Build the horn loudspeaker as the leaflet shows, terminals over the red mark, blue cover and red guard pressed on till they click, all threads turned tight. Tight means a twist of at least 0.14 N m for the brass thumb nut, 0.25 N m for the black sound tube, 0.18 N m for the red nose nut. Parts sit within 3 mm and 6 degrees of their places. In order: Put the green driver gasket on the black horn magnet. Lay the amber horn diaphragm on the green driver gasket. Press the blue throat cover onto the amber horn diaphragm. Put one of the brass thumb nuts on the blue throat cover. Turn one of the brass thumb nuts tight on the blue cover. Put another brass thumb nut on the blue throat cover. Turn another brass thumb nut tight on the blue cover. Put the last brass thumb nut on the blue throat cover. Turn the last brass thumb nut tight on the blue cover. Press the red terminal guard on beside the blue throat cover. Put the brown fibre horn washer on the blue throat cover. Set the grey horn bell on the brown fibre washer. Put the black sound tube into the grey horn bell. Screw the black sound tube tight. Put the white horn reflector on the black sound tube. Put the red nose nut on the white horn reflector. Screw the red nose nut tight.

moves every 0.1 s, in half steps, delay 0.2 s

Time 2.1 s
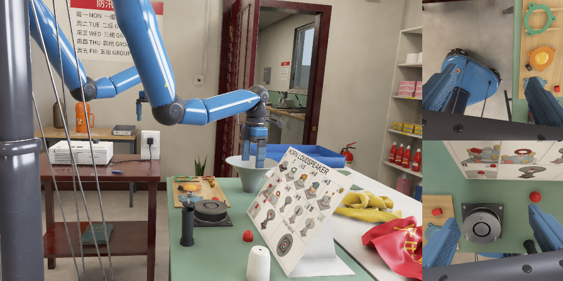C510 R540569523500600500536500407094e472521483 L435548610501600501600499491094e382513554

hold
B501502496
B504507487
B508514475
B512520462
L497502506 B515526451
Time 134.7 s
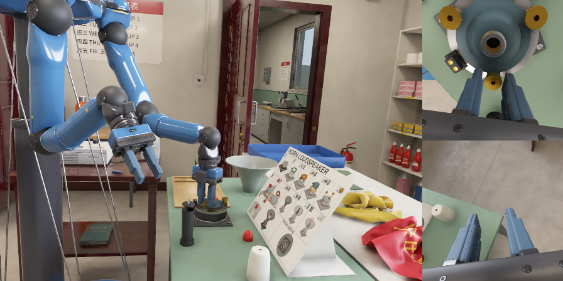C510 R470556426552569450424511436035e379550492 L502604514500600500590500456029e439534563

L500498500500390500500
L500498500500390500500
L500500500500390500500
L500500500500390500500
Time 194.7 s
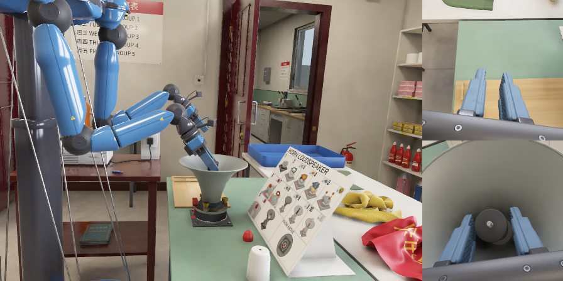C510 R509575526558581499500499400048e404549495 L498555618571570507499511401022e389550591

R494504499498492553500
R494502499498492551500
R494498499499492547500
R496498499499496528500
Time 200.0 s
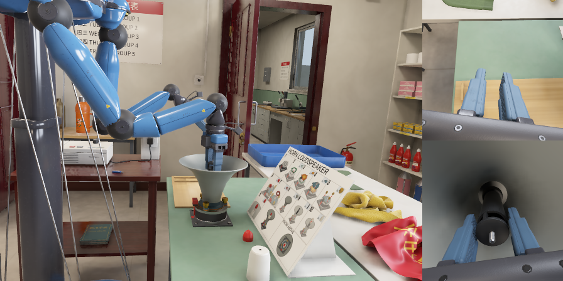C510 R506577526500600500551500414042e433537502 L498555618571570507499511401022e389550591

R500500500500390500500
R500500500500390500500
R498500500500390500500
R498498500500392500500
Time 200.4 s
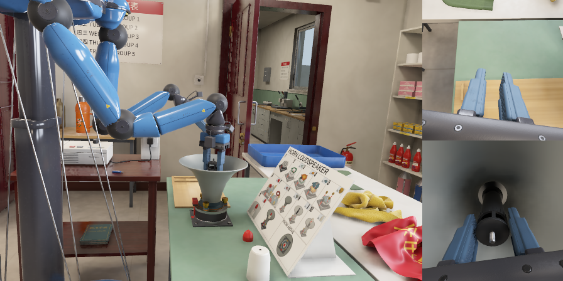C510 R507577526500600500593500464042e433537502 L498555618571570507499511401022e389550591

R500498500500392500500
R500500500500390500500
R500500500500390500500
R500500500500390500500
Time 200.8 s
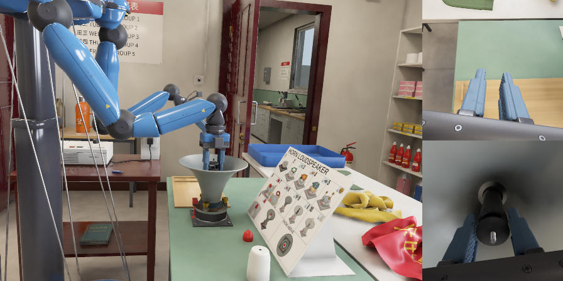C510 R506577526500600500590500544042e432537502 L498555618571570507499511401022e389550591

R500498500500390500500
R500498500500390500500
R500500500500390500500
R500500500500390500500
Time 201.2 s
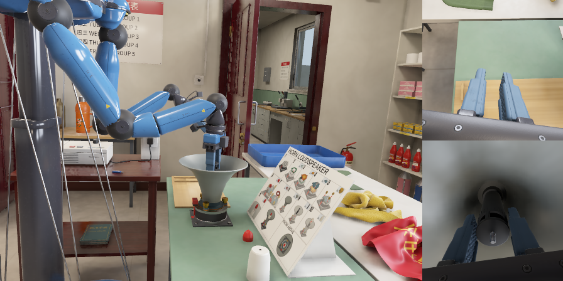C510 R506577526500600500527500596042e432537502 L498555618571570507499511401022e389550591

R500500500500390500500
R500500500500390500500
R498500500500390500500
R498498500500390500500
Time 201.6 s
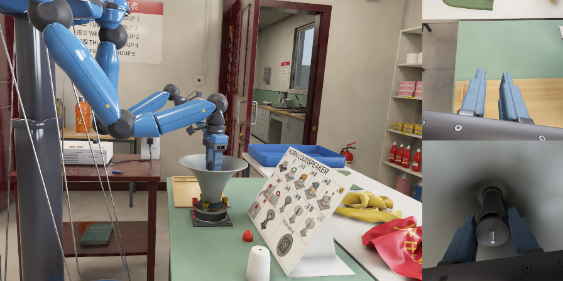C510 R506577526500600500447500585042e433537502 L498555618571570507499511401022e389550591

R500498500500390500500
R500500500500390498500
R500500500500390498500
R500500500498390500500
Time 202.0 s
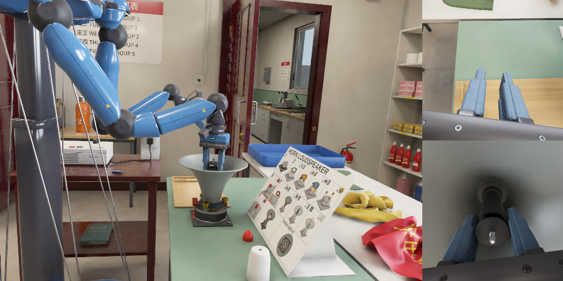C510 R506577526500600500400500507042e433537502 L498555618571570507499511401022e389550591

R500498500498390500500
R500500500500390500500
R500500500500390500500
R500500500500390500500
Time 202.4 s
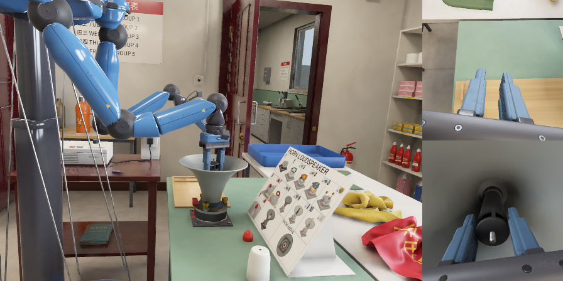C510 R506577526500600500421500438042e433537502 L498555618571570507499511401022e389550591

R500498500500390500500
R500498500500398500500
R500500500500436500500
R498500500500476500500
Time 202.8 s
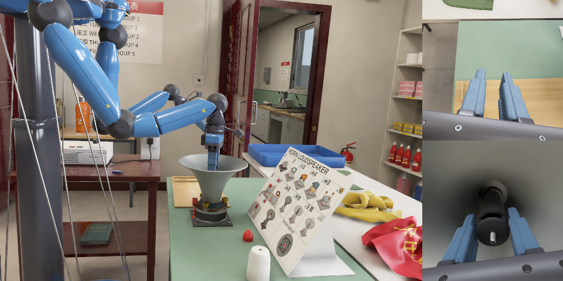C510 R506577526500600500492500400042e433537502 L498555618571570507499511401022e389550591

hold
R500500500500500500493
hold
hold
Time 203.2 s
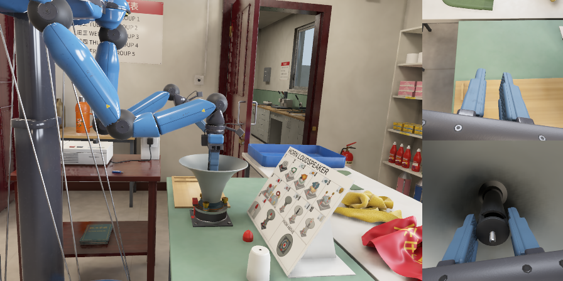C510 R506577526500600500512500401042e433537502 L498555618571570507499511401022e389550591

hold
R500498500500508500500
R500498500500548500500
R500498500500590500500
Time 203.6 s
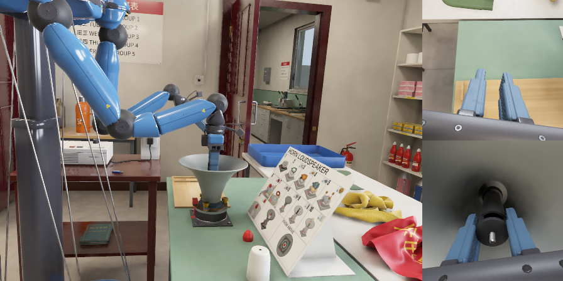C510 R506577526500600500511500401037e433537502 L498555618571570507499511401022e389550591

R500500500500606498500
R500500500500608498500
R500500500500610500500
R500500500500612500500
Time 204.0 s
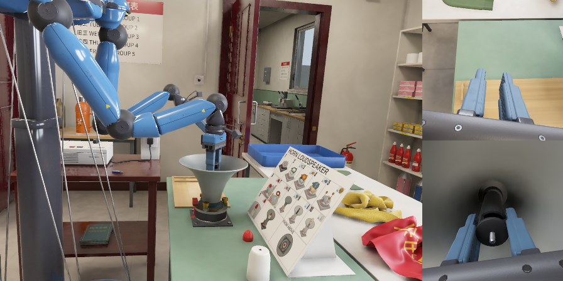C510 R506577526500600500449500414037e432537502 L498555618571570507499511401022e389550591

R500500500500610500500
R500500500502610500500
R500500500502612500500
R500500500500610500500
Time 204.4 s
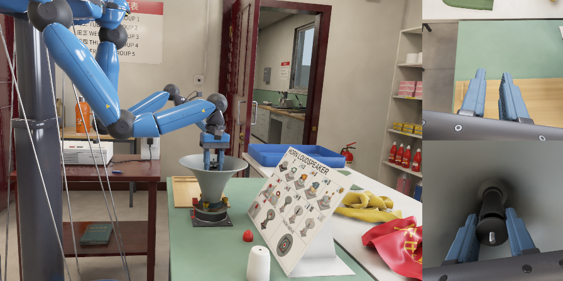C510 R506577526500600500402500481037e432537502 L498555618571570507499511401022e389550591

R500500500500610500500
R500500500500610500500
R500500500500610500500
R500500500500610500500
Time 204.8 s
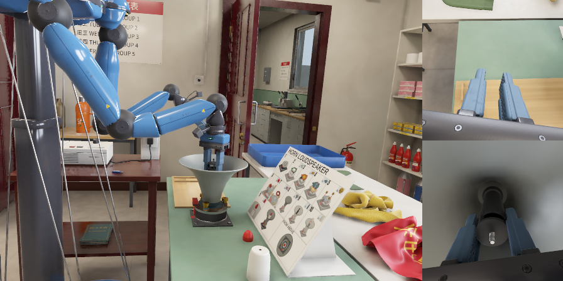C510 R506578526500600500420500560037e432537502 L498555618571570507499511401022e389550591

R500500500500612500500
R500500500500610500500
R500500500502610500500
R500500500502610500500
